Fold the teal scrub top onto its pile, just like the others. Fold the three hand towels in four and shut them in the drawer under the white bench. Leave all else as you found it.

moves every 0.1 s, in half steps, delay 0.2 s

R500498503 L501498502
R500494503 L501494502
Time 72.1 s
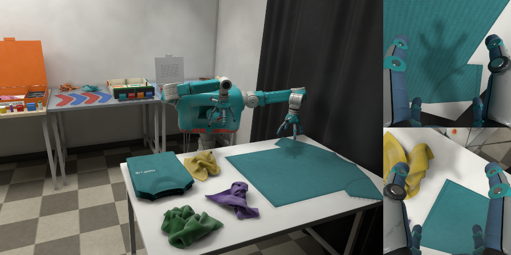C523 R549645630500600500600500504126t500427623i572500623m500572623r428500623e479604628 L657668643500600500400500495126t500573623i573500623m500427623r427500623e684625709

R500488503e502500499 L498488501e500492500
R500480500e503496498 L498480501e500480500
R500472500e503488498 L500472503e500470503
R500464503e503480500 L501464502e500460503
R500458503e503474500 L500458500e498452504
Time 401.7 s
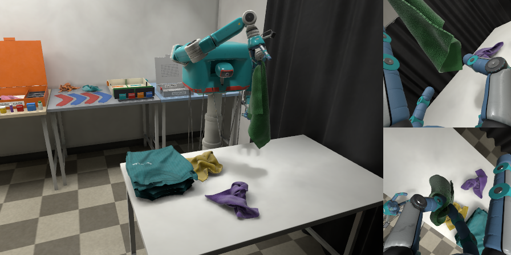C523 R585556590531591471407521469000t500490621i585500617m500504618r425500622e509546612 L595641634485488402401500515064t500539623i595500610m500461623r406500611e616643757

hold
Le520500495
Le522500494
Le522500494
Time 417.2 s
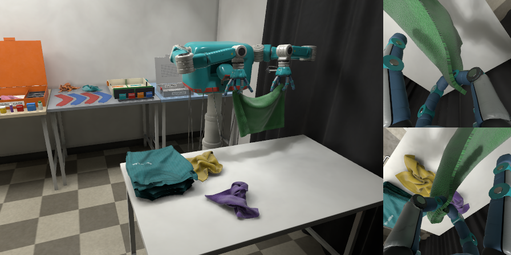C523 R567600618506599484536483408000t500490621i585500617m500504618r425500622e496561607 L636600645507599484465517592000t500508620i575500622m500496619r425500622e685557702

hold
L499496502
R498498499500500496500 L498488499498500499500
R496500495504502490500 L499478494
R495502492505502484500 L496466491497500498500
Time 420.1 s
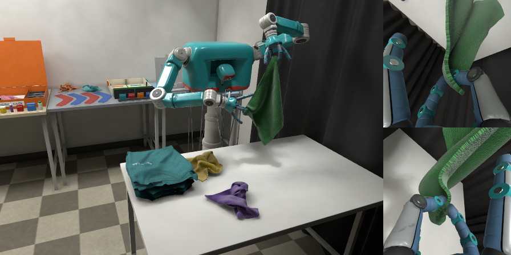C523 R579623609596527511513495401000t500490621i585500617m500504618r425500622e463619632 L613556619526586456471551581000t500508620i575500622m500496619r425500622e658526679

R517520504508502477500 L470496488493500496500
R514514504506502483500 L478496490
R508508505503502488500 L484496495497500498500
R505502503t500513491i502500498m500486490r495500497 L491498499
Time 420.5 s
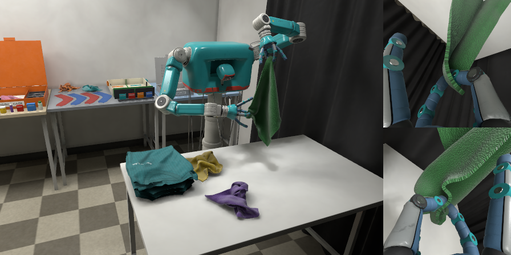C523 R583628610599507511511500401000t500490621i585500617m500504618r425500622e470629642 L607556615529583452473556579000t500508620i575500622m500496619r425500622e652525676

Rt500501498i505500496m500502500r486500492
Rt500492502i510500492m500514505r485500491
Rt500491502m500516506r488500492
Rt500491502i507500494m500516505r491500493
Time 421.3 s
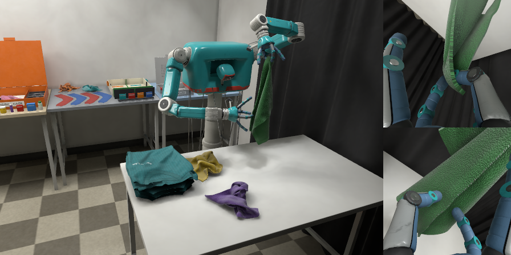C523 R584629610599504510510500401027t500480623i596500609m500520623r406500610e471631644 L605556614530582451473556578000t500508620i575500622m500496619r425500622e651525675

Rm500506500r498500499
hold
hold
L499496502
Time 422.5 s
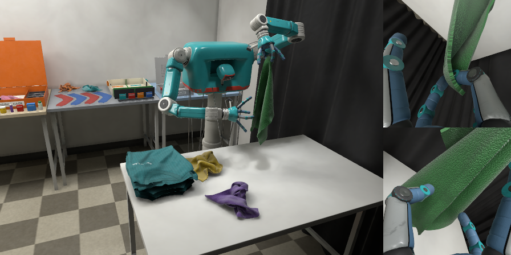C523 R584629610599504510510500401054t500466623i596500608m500534623r403500608e471631644 L605556614530582451473556578000t500508620i575500622m500496619r425500622e651525675

hold
hold
hold
hold
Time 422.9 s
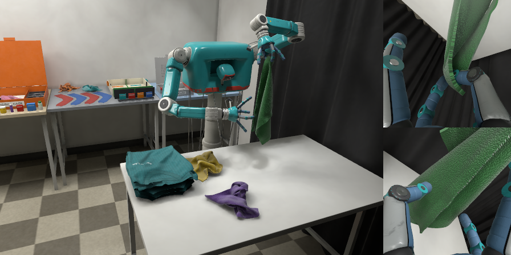C523 R584629610599504510510500401063t500461623i596500608m500538623r403500608e471631644 L605556614530582451473556578000t500508620i575500622m500496619r425500622e651525675

hold
hold
hold
hold
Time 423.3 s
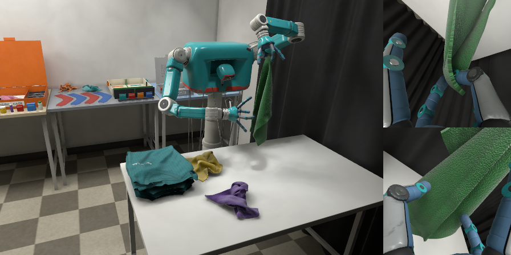C523 R584629610599504510510500401065t500461623i596500608m500539623r403500608e471631644 L605556614530582451473556578000t500508620i575500622m500496619r425500622e651525675

E496495
E481476
E462452
E451439
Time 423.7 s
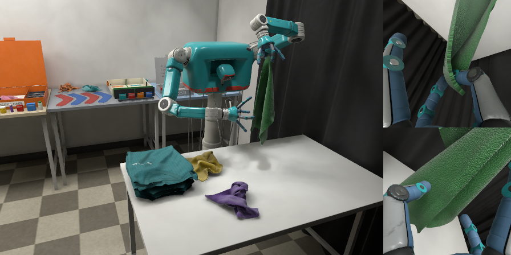C523 R584629610599504510510500401065t500461623i596500608m500539623r403500608e471631644 L605556614530582451473556578000t500508620i575500622m500496619r425500622e651525675

E458448
hold
hold
hold
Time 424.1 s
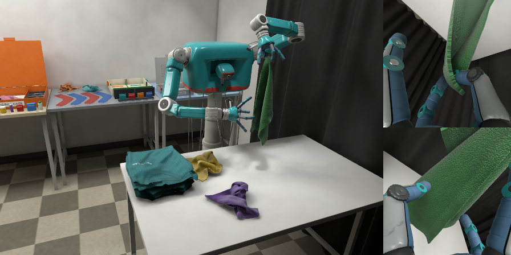C523 R584629610599504510510500401065t500461623i596500608m500539623r403500608e471631644 L605556614530582451473556578000t500508620i575500622m500496619r425500622e651525675

hold
hold
hold
hold
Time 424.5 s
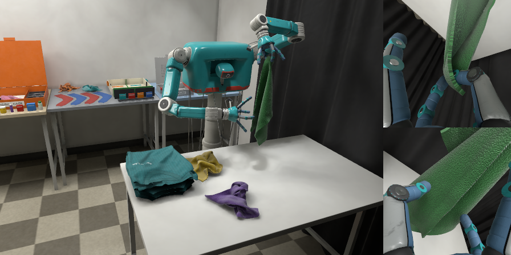C523 R584629610599504510510500401065t500461623i596500608m500539623r403500608e471631644 L605556614530582451473556578000t500508620i575500622m500496619r425500622e651525675

hold
hold
hold
hold
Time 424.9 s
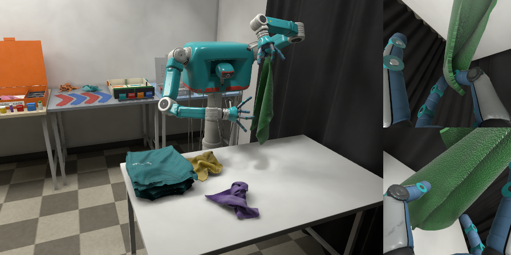C523 R584629610599504510510500401065t500461623i596500608m500539623r403500608e471631644 L605556614530582451473556578000t500508620i575500622m500496619r425500622e651525675

hold
hold
hold
hold
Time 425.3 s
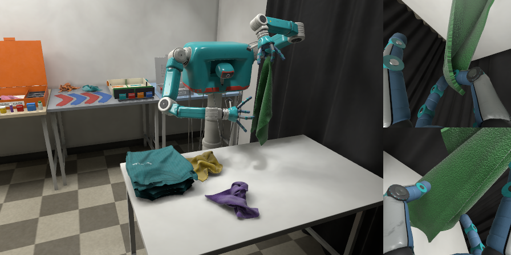C523 R584629610599504510510500401065t500461623i596500608m500539623r403500608e471631644 L605556614530582451473556578000t500508620i575500622m500496619r425500622e651525675

hold
hold
hold
hold
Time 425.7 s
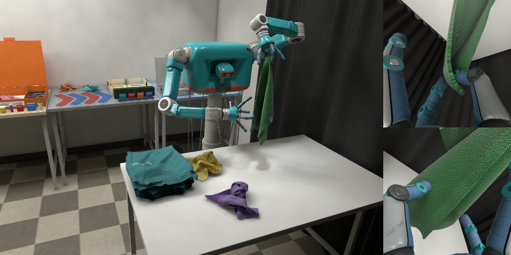C523 R584629610599504510510500401065t500461623i596500608m500539623r403500608e471631644 L605556614530582451473556578000t500508620i575500622m500496619r425500622e651525675

hold
hold
hold
hold
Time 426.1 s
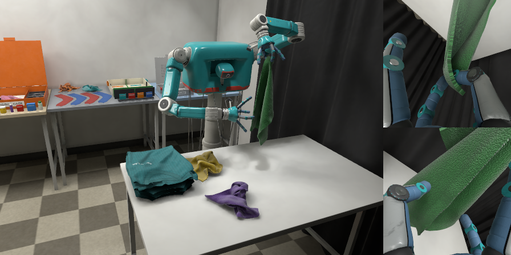C523 R584629610599504510510500401065t500461623i596500608m500539623r403500608e471631644 L605556614530582451473556578000t500508620i575500622m500496619r425500622e651525675

hold
hold
hold
hold
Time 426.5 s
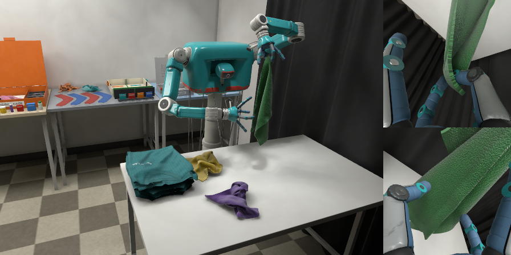C523 R584629610599504510510500401065t500461623i596500608m500539623r403500608e471631644 L605556614530582451473556578000t500508620i575500622m500496619r425500622e651525675

hold
hold
hold
hold
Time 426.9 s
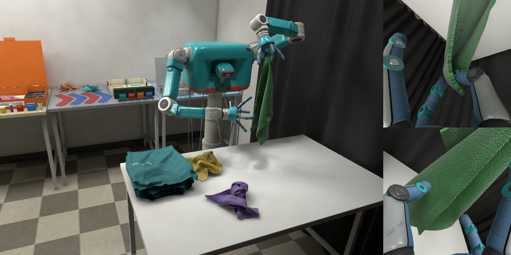C523 R584629610599504510510500401065t500461623i596500608m500539623r403500608e471631644 L605556614530582451473556578000t500508620i575500622m500496619r425500622e651525675

hold
hold
hold
hold
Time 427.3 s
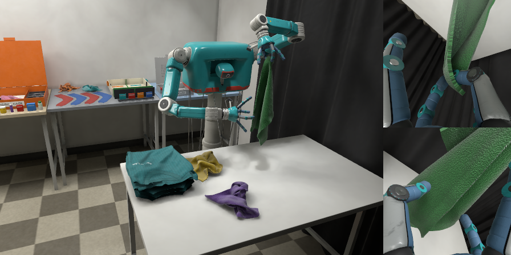C523 R584629610599504510510500401065t500461623i596500608m500539623r403500608e471631644 L605556614530582451473556578000t500508620i575500622m500496619r425500622e651525675

hold
R496502499500496500500t500505500m500496500
R491508495500492500500t500507498i499500501m500491498r501500501
R487514489501488498500t500503500i501500500m500497500
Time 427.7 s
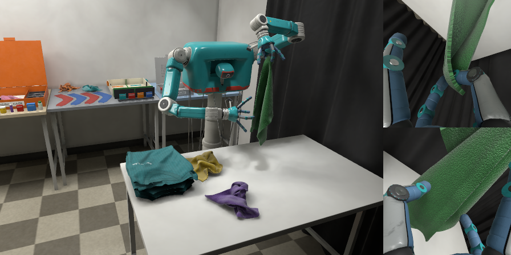C523 R584629610599504511511500401064t500461623i596500608m500538623r403500608e471631644 L605556614530582451473556578000t500508620i575500622m500496619r425500622e651525675

R484520485501486498500t500508498i499500501m500489497
R487526484500482500500t500499501i501500500m500502501
R490532481500480500500
R496536482501478498500r500500499
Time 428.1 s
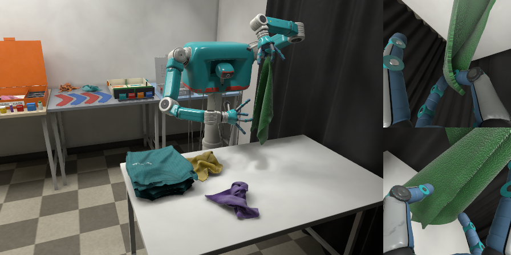C523 R581633608598503520520500402049t500468622i596500609m500531622r404500609e474630643 L605556614530582451473556578000t500508620i575500622m500496619r425500622e651525675

R502538484501480498500
R506538485501480498500i501500499m500501500r499500499
R509536488501482498500r498500498
R517526496500486500500r498500498
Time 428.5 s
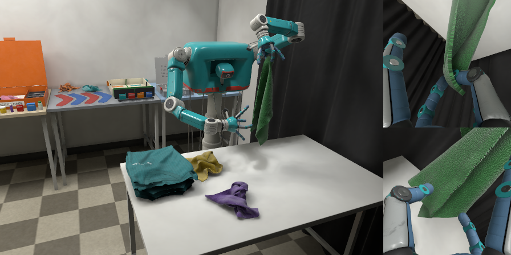C523 R581641604594501535535500406056t500465623i595500610m500535623r406500611e485627637 L605556614530582451473556578000t500508620i575500622m500496619r425500622e651525675

R522518504500490500500r497500497
R526508512
R526502516
R522500515
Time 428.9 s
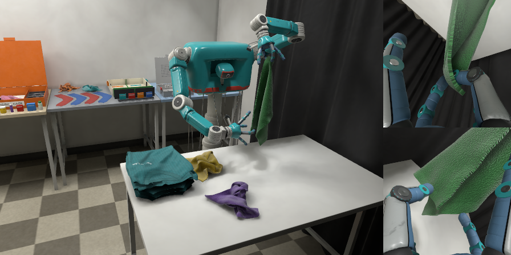C523 R584647603590500544544500410056t500465623i595500610m500535623r407500611e495623634 L605556614530582451473556578000t500508620i575500622m500496619r425500622e651525675

R515498510
R509498505
hold
hold
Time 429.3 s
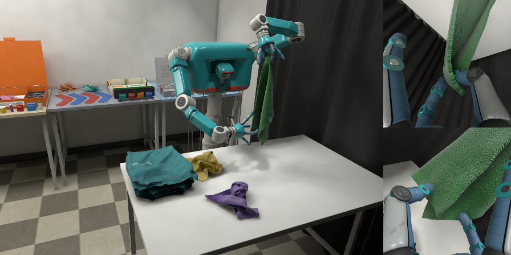C523 R589647606590500544544500410056t500465623i595500610m500535623r406500611e497623635 L605556614530582451473556578000t500508620i575500622m500496619r425500622e651525675

hold
hold
hold
hold
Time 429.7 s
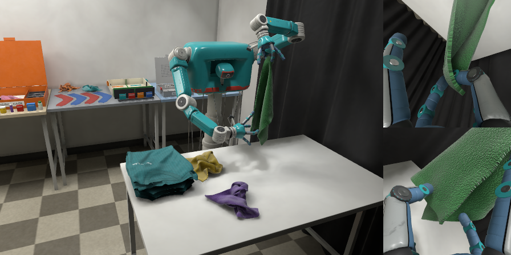C523 R589647606590500544544500410056t500465623i595500610m500535623r406500611e497623635 L605556614530582451473556578000t500508620i575500622m500496619r425500622e651525675

hold
hold
hold
hold
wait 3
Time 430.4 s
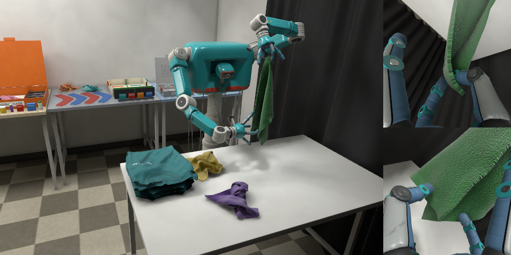C523 R589647606590500544544500410056t500465623i595500610m500535623r406500611e497623635 L605556614530582451473556578000t500508620i575500622m500496619r425500622e651525675

hold
R497496503t500503500i501500499m500497500r497500498
R496494505t500506498m500492498r498500498
R496494505t500504500m500497500r498500498
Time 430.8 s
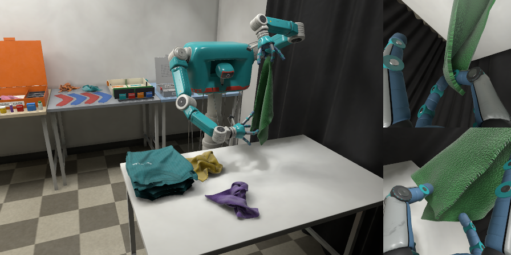C523 R589647606590500544544500410056t500466623i595500610m500535623r406500611e497623635 L605556614530582451473556578000t500508620i575500622m500496619r425500622e651525675

R497494503t500505500m500495500
R495494502m500497501
Rt500504500m500496500
R497496503t500503499m500496499
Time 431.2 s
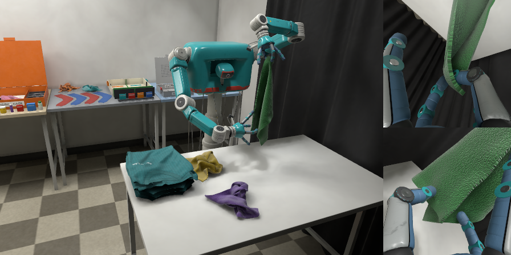C523 R588647606590500544544500410044t500472623i595500610m500529623r404500609e496624635 L605556614530582451473556578000t500508620i575500622m500496619r425500622e651525675

Rt500510497i499500500m500486495r503500503
Rt500504500i502500498m500496500r499500500
Rt500499501i502500498m500500501
Rt500505499i502500498m500492498r501500500
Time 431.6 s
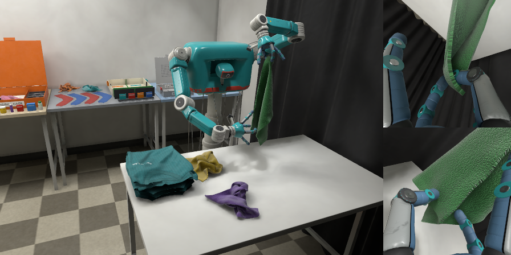C523 R588647606590500544544500410028t500479621i593500612m500520621r405500609e495624636 L605556614530582451473556578000t500508620i575500622m500496619r425500622e651525675

Rt500500501i503500497m500501501r499500499
Rt500505499i502500498m500493498r499500499
Rt500500501i504500497m500501502r497500497
Rt500505498i503500497m500493498r498500498
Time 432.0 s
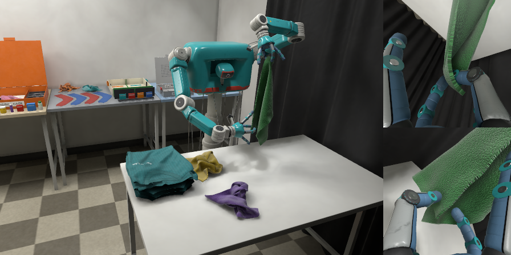C523 R588647606590500544544500410026t500480622i592500612m500519622r406500611e495624635 L605556614530582451473556578000t500508620i575500622m500496619r425500622e651525675

Rt500513494i500500499m500483491r501500501
Rt500502499i502500498m500498499r497500498
Rt500496503m500507504
Rm500510506
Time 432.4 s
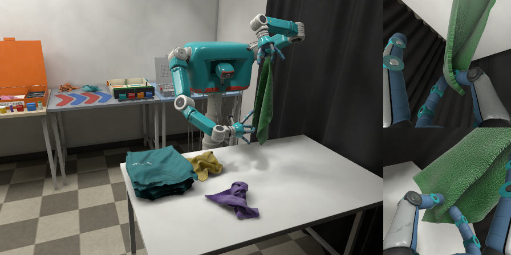C523 R588647606590500544544500410005t500489619i594500610m500508617r407500612e495624635 L605556614530582451473556578000t500508620i575500622m500496619r425500622e651525675

Rt500503499i499500501m500495498r499500499
Rt500502501i501500500m500500501r498500498
Rt500506498i499500501m500492497
Rt500500502i501500499m500502503
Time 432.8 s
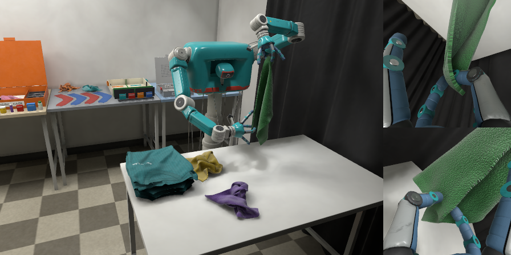C523 R588646606590500544544500410013t500485622i596500609m500512621r407500611e495624635 L605556614530582451473556578000t500508620i575500622m500496619r425500622e651525675

Rt500504498i499500500m500495498
Rt500510495i499500501m500486493r501500500
Rt500502499i502500498m500497499r497500498
Rt500505498i501500499m500492496r499500499
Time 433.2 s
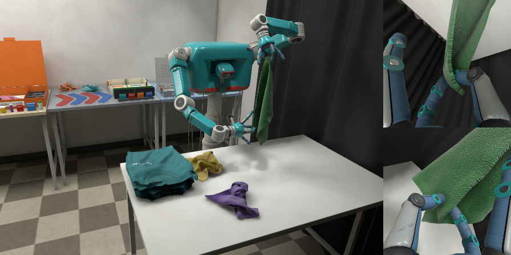C523 R588646606590500544544500410005t500490621i593500611m500508620r407500611e495624635 L605556614530582451473556578000t500508620i575500622m500496619r425500622e651525675

Rt500513493i499500501m500482488r499500500
Rt500518487i496500503m500475480r503500502
Ri495500504r505500504
Rt500517488i495500504r505500504
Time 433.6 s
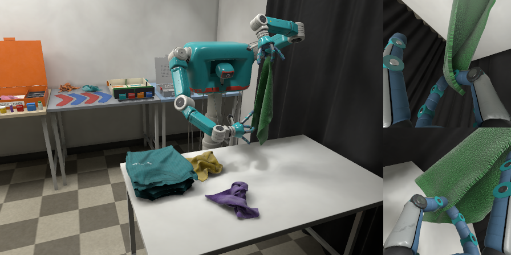C523 R588646606590500544544500410000t500492620i591500613m500506619r409500613e495624635 L605556614530582451473556578000t500508620i575500622m500496619r425500622e651525675

Ri495500504r506500504
Rr504500503
hold
Rr503500502
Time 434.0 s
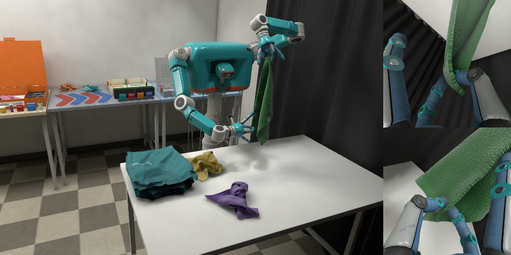C523 R588646606590500544544500410000t500492620i585500617m500506619r415500617e495624635 L605556614530582451473556578000t500508620i575500622m500496619r425500622e651525675

Rr501500500
hold
Rr501500500
Rr504500502
Rr505500503
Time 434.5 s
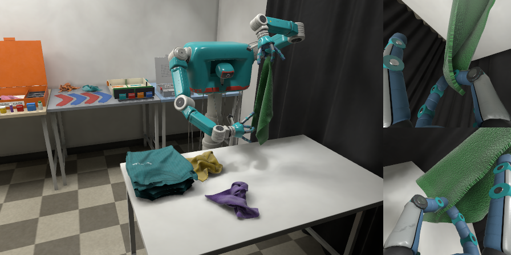C523 R588646606590500544544500410000t500492620i585500618m500506619r417500618e495624635 L605556614530582451473556578000t500508620i575500622m500496619r425500622e651525675

Rr505500503
R497494501497500501500 L503496503
R494492500496500505500 L508496507502500501500
R489488500495500509500 L517498513
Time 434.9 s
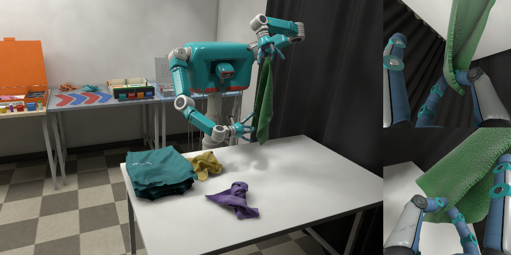C523 R587646606590501544544500410000t500492620i585500618m500506619r422500621e495624635 L606556614530582451473556578000t500508620i575500622m500496619r425500622e652525675

R484482503493502514500e457498490 L523498517503500503500
R478476500491502518500 L529500519505500504500
R476472502488502521500 L535502522505500504500
R476472502488504521500 L536502524505500504500
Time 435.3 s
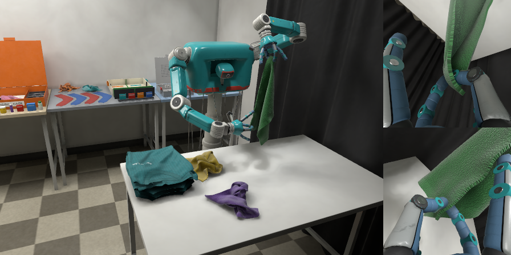C523 R585644606590512543543500410000t500492620i585500618m500506619r422500621e487623633 L610556617528584453472554580000t500508620i575500622m500496619r425500622e656526678

R475472504488504521500 L536502524507500505500
R475470504487504523500 L536506524507500503500
R477468504487502523500 L534510523507500503500
R478470502488502521500 L534512523507500505500
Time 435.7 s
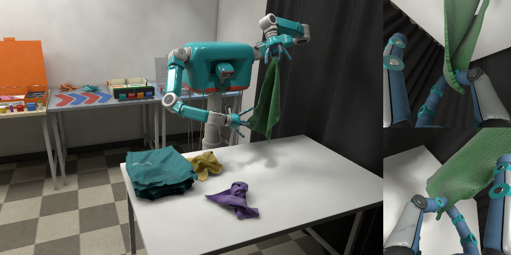C523 R579638606587531538540498409000t500493620i585500618m500506619r423500621e475619629 L618557622526587457470549582000t500508620i575500622m500496619r425500622e663528683

R480470503487504523500 L534512523505500504500e531506531
R479470505487504523500 L531516525505500504500
R481472506487502523500 L529518526507500505500
R481474506489502524500 L530522524507500505500
